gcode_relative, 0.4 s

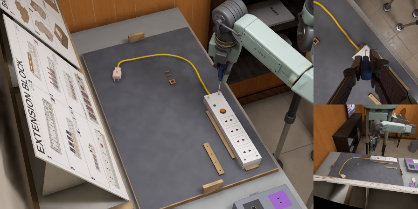R 535 1 152, -5 -11 -99, -79 62 -3, 14. Base. Camera 972 861 1124, -17 -63 -76, -96 28 -2

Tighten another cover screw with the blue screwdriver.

G91 G1 X-0.3 Y0.8 Z0.2 A0.0 B0.2 C-51.4 S5.2
